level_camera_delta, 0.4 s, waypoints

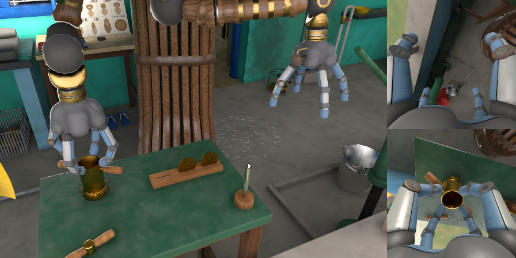R -274 495 621, -1 100 0, 99 1 -14, 65, tips 0 -43 177, 37 0 175, 0 41 176, -38 1 176. L 358 425 835, 7 99 -12, -100 6 -5, 195, tips 0 110 179, 110 0 179, 0 -110 179, -110 0 179. Base. Camera 609, 0 54 84, 100 -1 0

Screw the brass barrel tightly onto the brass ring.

R502509502500598499501t500500501i505500502m500502501r497499501 L500500500500500500500 B500500500
